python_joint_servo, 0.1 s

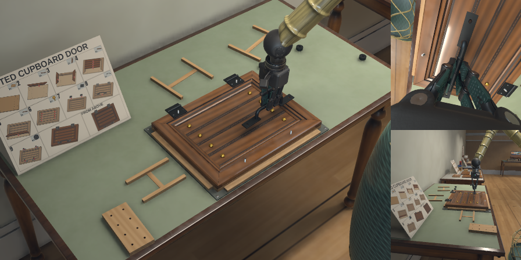R joints 137 10 23 114 -43 -35 136, 662 -92 115, 1 0 -100, 100 6 1, 12. Torso joints 609. Base. Camera -282 962 1361, 56 -44 -70, -61 -79 1
arm.servo_j([2.392, 0.172, 0.410, 1.994, -0.755, -0.606, 2.365])
arm.gripper.move(0.012)
torso.move(0.609)
base.move(0.000, 0.000, 0.000)

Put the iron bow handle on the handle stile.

arm.servo_j([2.430, 0.105, 0.439, 2.072, -0.739, -0.551, 2.474])
arm.gripper.move(0.000)
torso.move(0.608)
